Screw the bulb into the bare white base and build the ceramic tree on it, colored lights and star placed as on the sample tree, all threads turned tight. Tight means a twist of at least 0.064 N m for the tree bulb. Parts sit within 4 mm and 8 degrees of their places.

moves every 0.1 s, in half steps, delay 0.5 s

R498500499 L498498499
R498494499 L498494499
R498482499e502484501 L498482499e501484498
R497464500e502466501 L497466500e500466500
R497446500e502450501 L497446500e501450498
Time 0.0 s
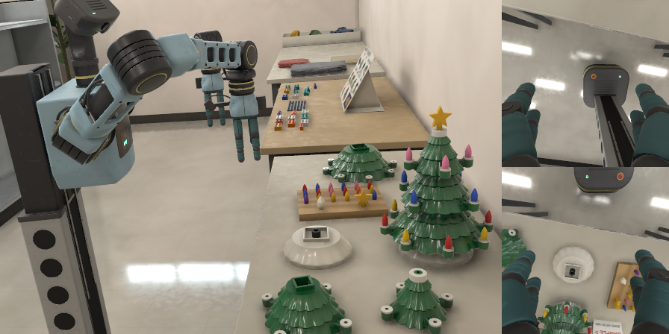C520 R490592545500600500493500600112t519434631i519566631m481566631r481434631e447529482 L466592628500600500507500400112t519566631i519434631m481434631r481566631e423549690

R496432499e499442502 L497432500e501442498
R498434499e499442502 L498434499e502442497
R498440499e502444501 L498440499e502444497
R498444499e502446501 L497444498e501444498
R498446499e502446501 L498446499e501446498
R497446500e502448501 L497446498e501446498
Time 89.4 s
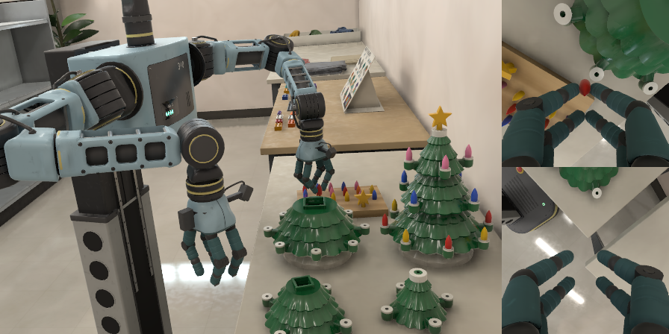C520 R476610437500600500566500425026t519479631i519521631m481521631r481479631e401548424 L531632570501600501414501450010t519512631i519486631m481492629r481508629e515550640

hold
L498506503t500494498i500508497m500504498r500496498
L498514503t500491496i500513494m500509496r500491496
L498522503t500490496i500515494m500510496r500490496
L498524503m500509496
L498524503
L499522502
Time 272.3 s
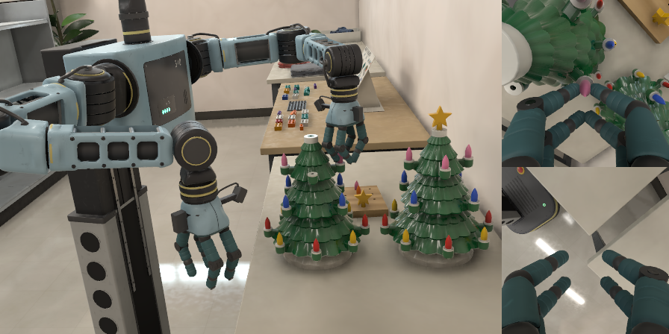C520 R473611436500600500566500425038t518473631i519527631m481527631r481473631e398544424 L547598530500600500581500559008t519512631i519487631m481494628r481506628e526541603

L501456508t500503500i500498500m500492502r500508502
L502440517
L510442540500496500500m500497501r500504501
L517462566500492500500
L526498591500488500500
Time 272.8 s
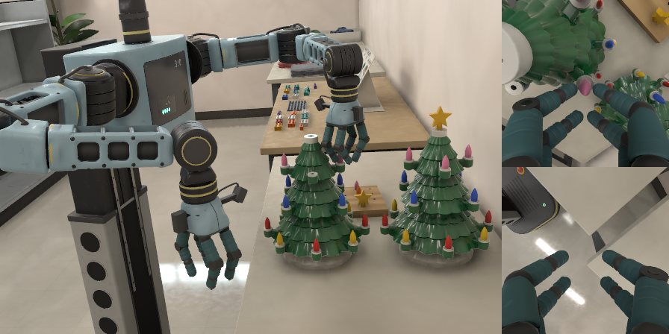C520 R473611436500600500566500425038t518473631i519527631m481527631r481473631e398544424 L547597529500600500581500559019t519517631i519482631m481489629r481511629e526540603

L533532608499486502500m500499500
L534558617499486502500
L534570620500486500500e476524590
Re503502500 L534574620500486500500
L534576620503486500500
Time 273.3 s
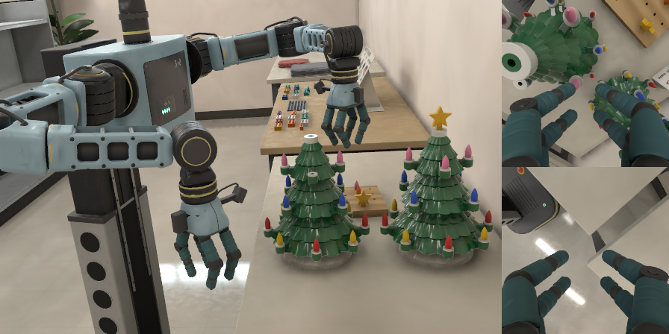C520 R473611436500600500566500425038t518473631i519527631m481527631r481473631e398544424 L549588536500600500579500561022t519519631i519481631m481482631r481518631e525537608

L533578618502486501500
L534580617501486498500e469524560
Re504502498 L534582617500486500500e466518554
L534580617501486498500
L531582617501486498500
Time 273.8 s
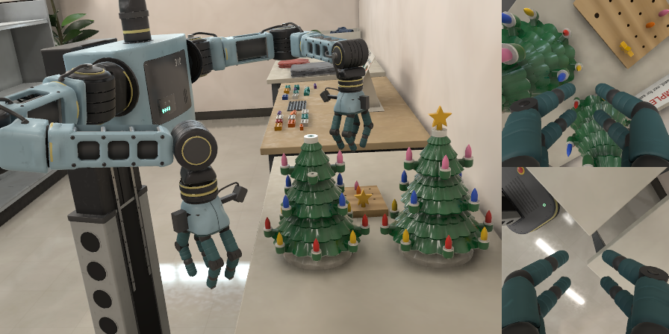C520 R473611437500600500566500425038t518473631i519527631m481527631r481473631e399543424 L556600558500600499573501568022t519519631i519481631m481481631r481518631e521541625

L533582616501486498500
L533584616501486498500
L534584614500486500500
L532584610501488498500
L530582606501488498500
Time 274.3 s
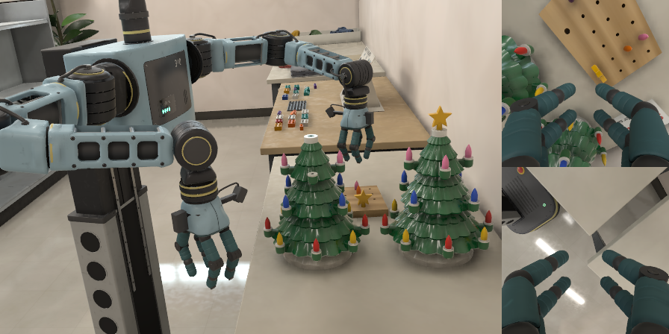C520 R473611437500600500566500425038t518473631i519527631m481527631r481473631e399544424 L563616581500600500566501575022t519519631i519481631m481481631r481518631e515546638

L523574588501490498500
L519560567501492498500
L510538540
L504520521
hold
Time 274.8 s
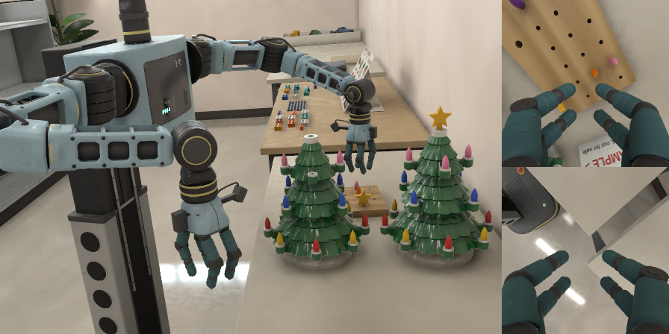C520 R473611437500600500566500425038t518473631i519527631m481527631r481473631e398544424 L570633603499600500559501581022t519519631i519481631m481481631r481518631e511551644

hold
hold
hold
hold
hold
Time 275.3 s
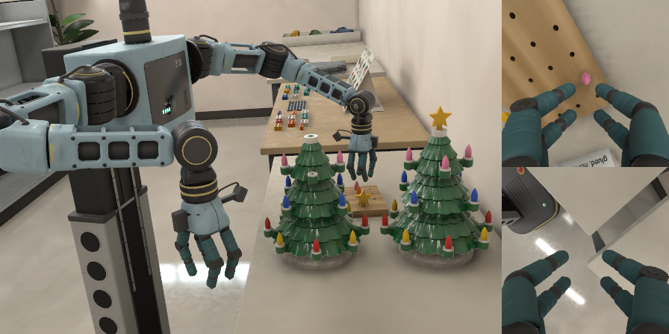C520 R473611437500600500566500425038t518473631i519527631m481527631r481473631e398544424 L573643614499600500556500583022t519519631i519481631m481481631r481518631e510555643

L498498496
hold
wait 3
L499508502
L499518502
L499532502
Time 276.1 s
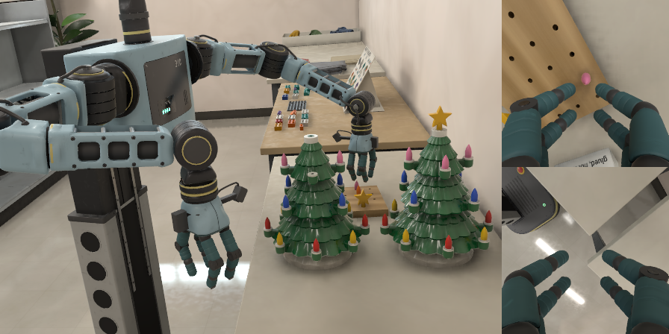C520 R473611437500600500566500425038t518473631i519527631m481527631r481473631e398544424 L573643614500600500556500583022t519519631i519481631m481481631r481518631e510555643

L500540500
L500538500
L499530502
L497518500
hold
hold
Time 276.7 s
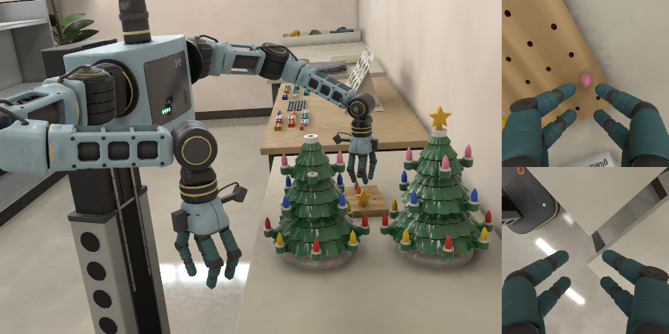C520 R473611437500600500566500425038t518473631i519527631m481527631r481473631e398544424 L573645614500600500555500583022t519519631i519481631m481481631r481518631e511556642

hold
hold
Lt500495500i500505500m500504500r500495500
L499498502498502499500
L499498502498500499500t500495500i500505500m500504500r500495500
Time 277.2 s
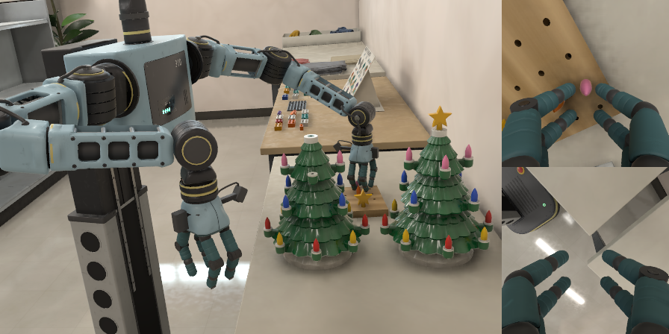C520 R473611437500600500566500425038t518473631i519527631m481527631r481473631e398544424 L573651614500600500556500583022t519519631i519481631m481481631r481518631e511559640

Lt500495500i500505500m500504500r500495500
L499498502500500500500m500504500
L500496500t500498499i500503499m500502499r500497499
L498488499t500495497i500509496m500506497r500493497
L498478499t500492496i500514493m500511495r500489494
L497466500500498500500t500491496i500515493m500511495r500489494
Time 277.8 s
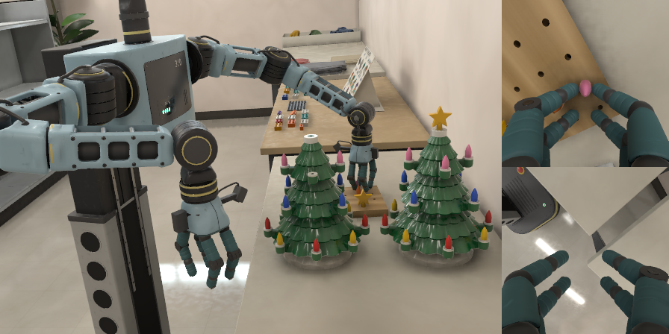C520 R473611437500600500566500425038t518473631i519527631m481527631r481473631e398544424 L573651614500600500556500583013t519514631i519485631m481485631r481514631e511559641

L499460502r500492496
L499466502
hold
hold
hold
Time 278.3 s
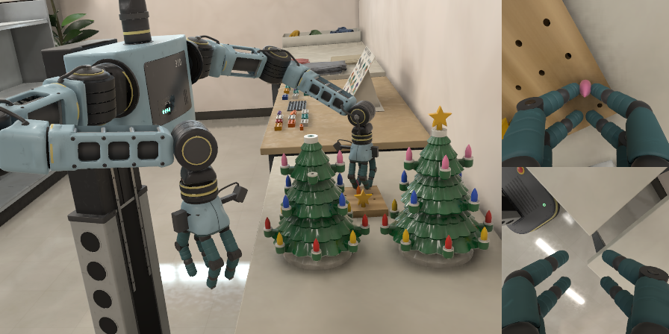C520 R473611437500600500566500425038t518473631i519527631m481527631r481473631e398544424 L573650614500600500556500583009t519512630i519487631m481492629r481506629e511558641

hold
L491480486500502500500t500492497i500512495m500505498r500495498
L484458468t500494498i500510496m500503499r500497499
L473436444500504500500t500495498i500508497m500501500r500499500e497470510
L463422424500506500500t500496499i500507498m500500501r500500501
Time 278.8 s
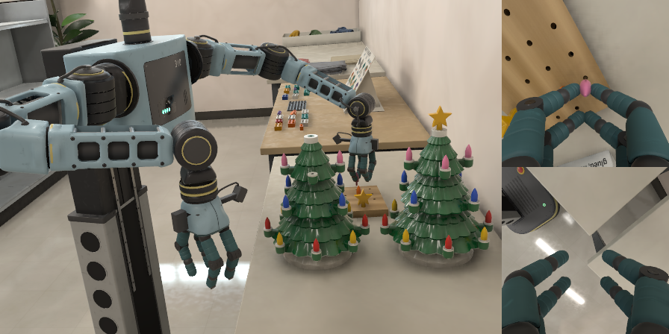C520 R473611437500600500566500425038t518473631i519527631m481527631r481473631e398544424 L573645614500600500555500583008t519512630i519487630m481493628r481505628e510556643

L456412409500508500500i500506498m500499500r500501500
L453408401500508500500t500497499i500505498m500499500r500501500
L452406398499508502500m500499500r500501500
L452406398499508502500m500499501
L452406398499508502500i500505499m500499501r500501501
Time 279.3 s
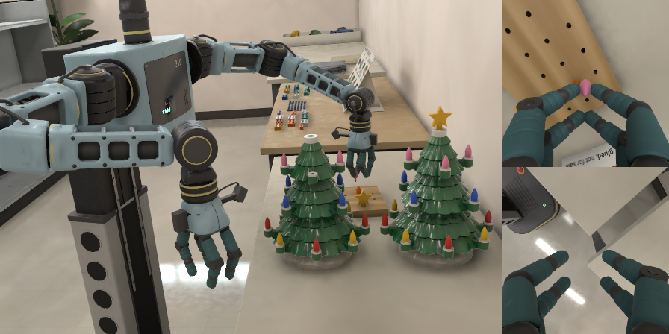C520 R473611437500600500566500425038t518473631i519527631m481527631r481473631e398544424 L571638608500600500556500583009t519513631i519487631m481492628r481506628e510554644

L451406400i500504499m500499501
L451406400500508503500t500498500r500501501
L451406400500508503500m500499500e534470453
Re503496500 L452406398499508502500e534466446
L452406398500508500500e533462440
